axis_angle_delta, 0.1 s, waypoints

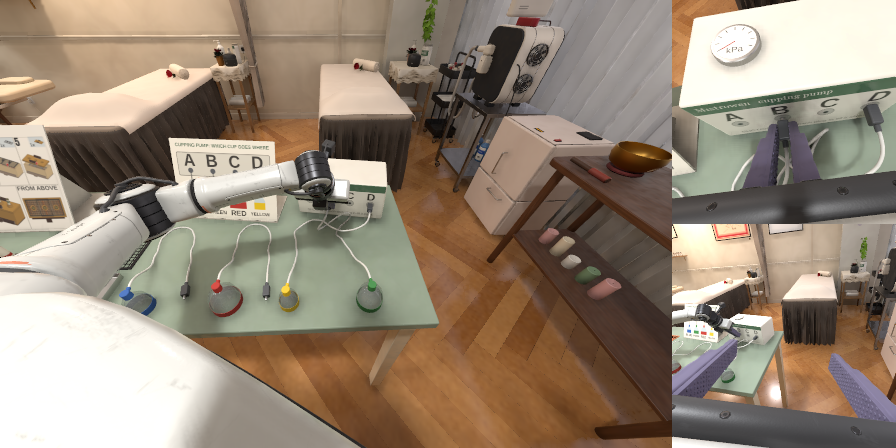R 342 -374 1155, 70 66 -27, 62 -75 -23, 128. L 601 282 853, 57 19 -80, 32 -95 0, 15. Base. Head 26 45. Camera 142 35 1284, 64 31 -70, 44 -90 0

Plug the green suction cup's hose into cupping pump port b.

right position: 0.2 0.0 0.0; rotation: -0.12 0.99 0.06 0.1
left position: 1.2 0.4 0.1; rotation: 0.07 -1.00 -0.05 1.0; gripper: 0.0
base: 0.0 0.0 0.0
head: -0.1 0.0
